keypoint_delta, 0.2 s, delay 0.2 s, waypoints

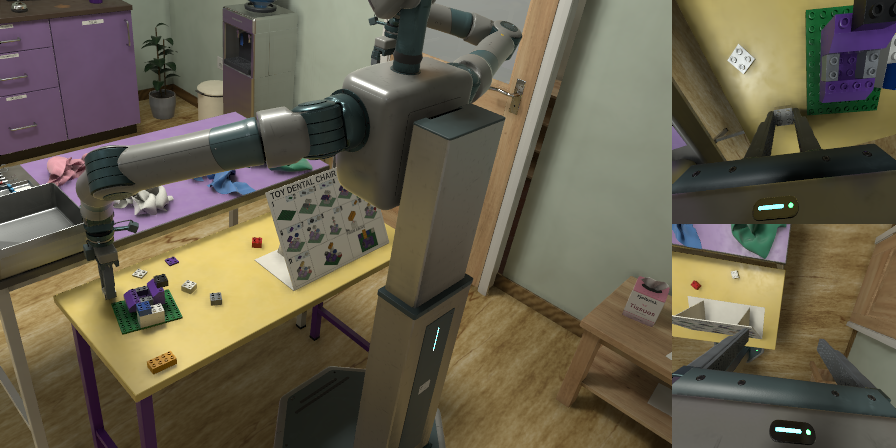R 230 668 1892, 0 100 0, 72 0 69, 128. L -530 1114 1310, 0 100 0, 55 0 -84, 33. Base. Camera 1134, 5 54 84, 100 -9 0

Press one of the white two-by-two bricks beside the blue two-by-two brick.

R500500500 L508471496493500508507501488 B500500500
